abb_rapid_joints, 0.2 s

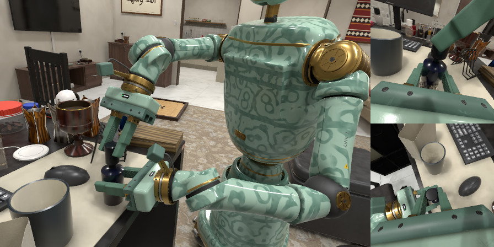R joints 101 -6 -86 64 -139 76 18, 649 143 894, 48 31 -82, 56 -83 1, 27. L joints 35 25 -19 93 -113 41 -58, 655 137 816, 69 -70 -19, -71 -71 1, 45. Torso joints 197. Camera 715 549 1122, -46 -80 -38, -88 46 9
T_ROB_R: MoveAbsJ [101.1,-5.9,-86.2,63.6,-138.6,76.0,18.4], vmax, fine, tool0;
T_ROB_R: g_MoveTo 27.5;
T_ROB_L: MoveAbsJ [34.6,24.5,-19.4,92.6,-112.5,40.8,-58.2], vmax, fine, tool0;
T_ROB_L: g_MoveTo 45.3;
Set_torso [196.6];

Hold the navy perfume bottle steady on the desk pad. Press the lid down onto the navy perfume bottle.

T_ROB_R: MoveAbsJ [99.8,-6.0,-86.6,63.2,-139.2,74.9,18.9], vmax, fine, tool0;
T_ROB_R: g_MoveTo 0.0;
T_ROB_L: MoveAbsJ [34.7,24.5,-19.4,92.5,-112.5,40.8,-58.3], vmax, fine, tool0;
T_ROB_L: g_MoveTo 35.2;
